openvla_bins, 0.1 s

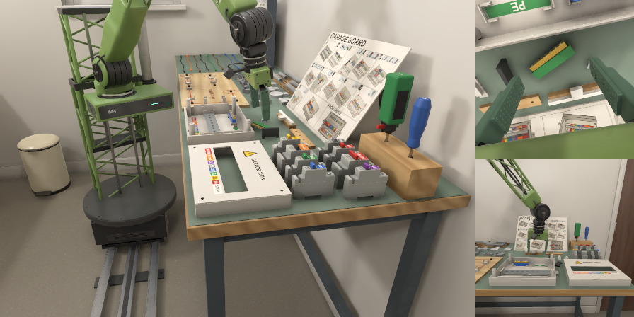R 70 -149 1004, 14 83 54, -26 -50 83, 92. Base. Camera 377, 0 -90 -45

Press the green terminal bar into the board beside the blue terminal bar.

129 131 129 125 113 116 225 128 128 128
